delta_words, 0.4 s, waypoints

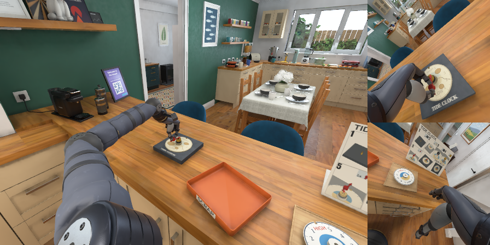R 302 305 20, 0 100 0, 87 0 49, 96, tips 15 -12 123, 21 106 124, 4 106 125, -13 107 122, -28 104 102. L -53 449 731, 0 100 0, -61 0 -79, 4, tips 15 -33 124, 16 -60 125, 7 -44 66, -10 -40 59, -21 -40 53. Camera 548, 0 45 89, 100 0 0

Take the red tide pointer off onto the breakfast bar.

R right 0 L left 43 down 27 near 74 tipaway 0 close 4t502487496i502512496m500500497r500498498l500499498
